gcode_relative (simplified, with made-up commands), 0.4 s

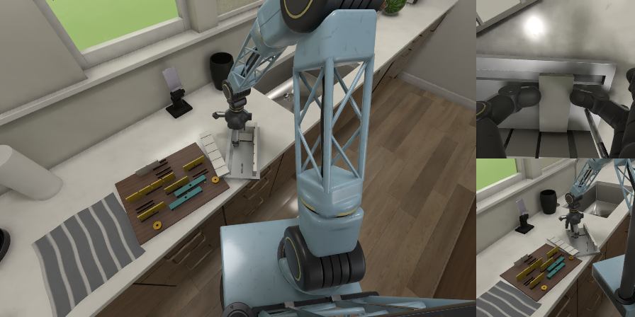R 625 136 944, 1 0 -100, 99 -17 1, 37, tips 0 -31 158, 30 103 172, 0 29 160, -30 103 172. Camera 10 196 1677, 55 -6 -83, -11 -99 0

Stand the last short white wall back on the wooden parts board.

G91 G1 X0.6 Y2.1 Z2.8 A0.0 B0.0 C0.0 S21.6
M100 (index) 0.0 -4.3 1.2
M100 (ring) 0.0 -4.3 1.8
